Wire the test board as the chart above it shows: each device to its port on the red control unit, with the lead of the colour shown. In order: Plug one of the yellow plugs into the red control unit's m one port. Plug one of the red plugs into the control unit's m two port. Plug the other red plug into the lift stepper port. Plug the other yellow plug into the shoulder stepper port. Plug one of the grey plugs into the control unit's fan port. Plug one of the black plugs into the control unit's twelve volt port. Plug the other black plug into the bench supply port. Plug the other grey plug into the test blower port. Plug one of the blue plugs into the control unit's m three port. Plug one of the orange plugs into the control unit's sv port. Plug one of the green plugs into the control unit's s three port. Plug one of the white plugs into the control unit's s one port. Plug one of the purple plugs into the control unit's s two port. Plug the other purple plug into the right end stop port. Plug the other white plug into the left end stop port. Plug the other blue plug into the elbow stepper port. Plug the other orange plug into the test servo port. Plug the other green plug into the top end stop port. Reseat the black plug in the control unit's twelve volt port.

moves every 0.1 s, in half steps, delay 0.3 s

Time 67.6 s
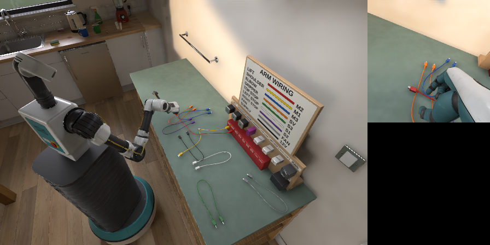C546 R467739502479591535586500551015t515526624i515568626m506543574r490541566l478539559e418736414

hold
R502502510502498501500
R508510523504498502500
R516524544507496505500
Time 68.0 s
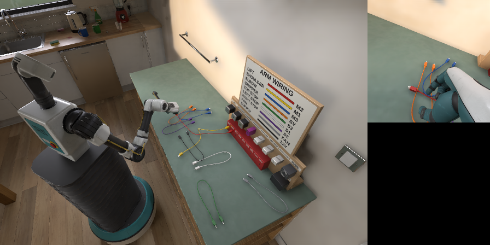C546 R467739502479591535586500551015t515526624i515568626m506543574r490541566l478539559e418735414

R524534562510494507500
R526546563510494507500
R521552554510496507500
R511556535
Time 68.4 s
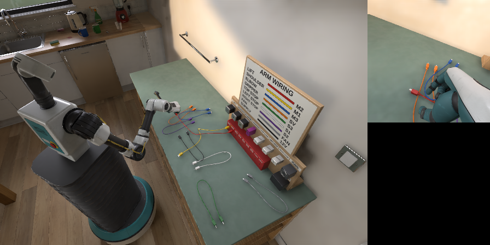C546 R471744510475589538584500554015t515526624i515568626m506543574r490541566l478539559e419734419

R503554519504500500500
R497546507503500499500
R495536502
R495522502
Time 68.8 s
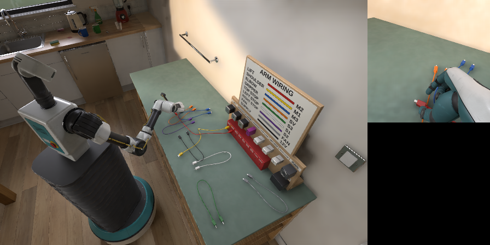C546 R474754518472586542583501555015t515526624i515568626m506543574r490541566l478539559e419733423

R497512503
hold
hold
hold
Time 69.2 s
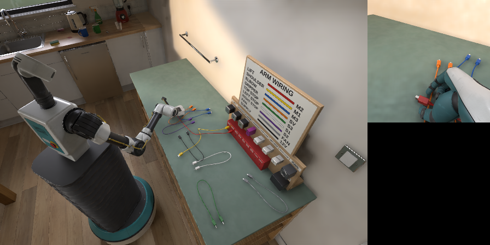C546 R474762519472586542583500556015t515526624i515568626m506543574r490541566l478539559e417733423

hold
hold
R497496497
hold
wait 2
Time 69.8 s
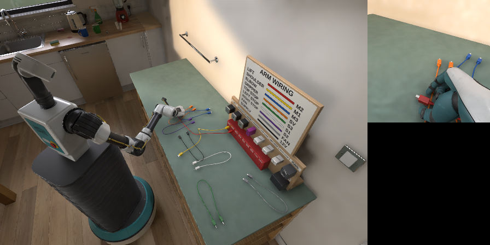C546 R474762519472586542583500556015t515526624i515568626m506543574r490541566l478539559e417733423

Rt500504500i500494500
hold
R497496501500498500500i500494500
Rt500504500i501494500
Ri501494500
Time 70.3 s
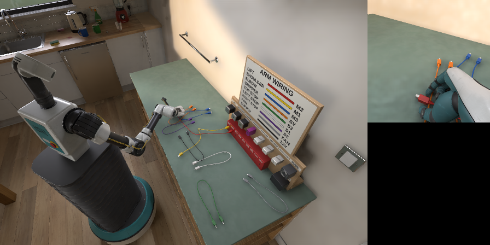C546 R474762519472586542583500556009t515529624i515563626m506543574r490541566l478539559e417733423

Rt500503500i501494500
Rt499504500i500494500
Rt500504499i501494498
Rt501516495i503483493m500500497r500500497l501501498
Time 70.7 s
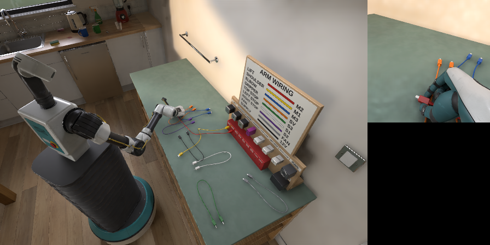C546 R474762519471586542583500556004t516532624i516558626m506543574r490541566l478539559e418733423

R498498499t503527489i505473486
Rt503530487i505472485m500500497r500500497l501500497
Rt504531486i505471484m500500497r500500497l501500498
Rt504530487m500500497r500500497l500500498
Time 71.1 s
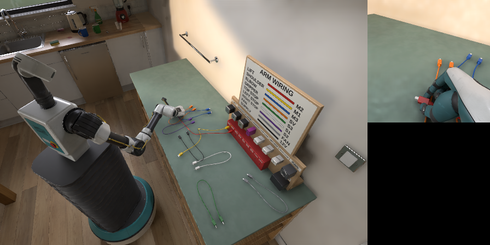C546 R474762519471586542583500556001t515533624i517555626m506544572r490541564l479540558e418733423

R498494499m500500497r500500497l500500498
R498488499m500500497r500500497l500500498
R499474497
R497454497502502501500m500500497r500501497l500501498
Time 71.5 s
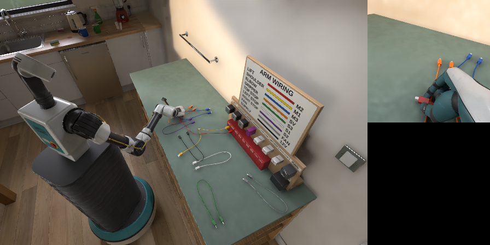C546 R474762519471586542583500556001t515534624i517555625m506544569r490541561l479540555e418733423

R500434489504504506500
R506418474505510515500m500500497r500501498l500501498
R515418454509516525500
R522424438512522538500t505530487m500501498r500501498l500501499
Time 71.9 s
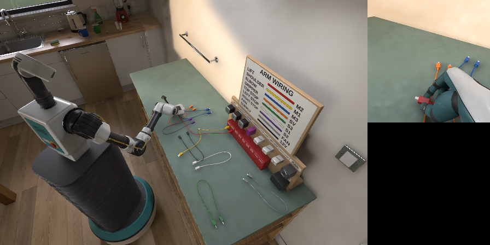C546 R475751518470584544584501554001t515534624i517555625m506544565r490541558l478540553e419733422

R524440428511524546500
R524454428508522547500
R517472440505516539500
R511482459504510528500
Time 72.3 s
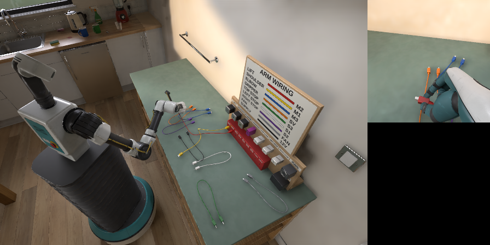C546 R478738507459573555589517543001t515534624i517555625m506545563r490542556l478541551e432729407

R505490478502506516500
hold
R498496499499500502500
R498498499
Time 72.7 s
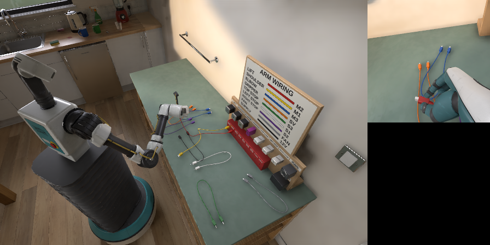C546 R481734498450561561587535536001t515534624i517555625m506545563r490542556l478541551e442721393

hold
hold
hold
B501498496
B506494485
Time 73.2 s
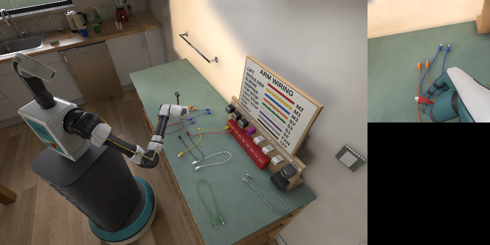C546 R481734498450561561586535536001t515534624i517555625m506545563r490542556l478541551e442721392

B513487470
B519480456
B523475444
B526471436
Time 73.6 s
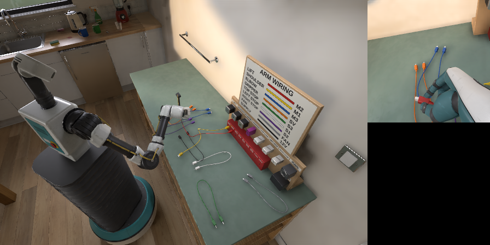C546 R487734492453561563588535532001t515534624i517555625m506545563r490542556l478541551e445721389

B527469431
B527469431
Rt506530486i505471485r499501500 B526471434
B524474441
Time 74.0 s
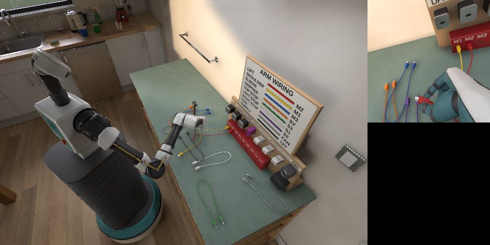C546 R520735464467561572593536512001t515534624i517555625m506545563r490542556l478541551e454721374

B519479453
B514485466
B508492481
hold
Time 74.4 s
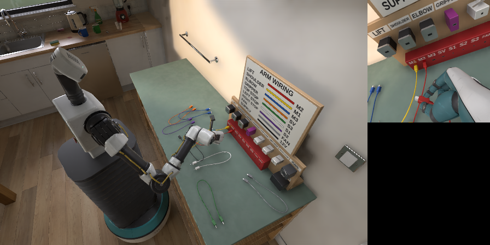C546 R539735438479561576593536497001t516535623i517556626m506545563r490543556l478541551e460721359

Rt504528488i505469484
hold
hold
hold
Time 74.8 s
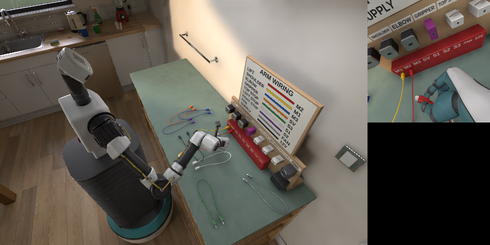C546 R541734435481561577593535495001t516535623i517556626m506545563r490543556l478541551e461721356

hold
hold
hold
hold
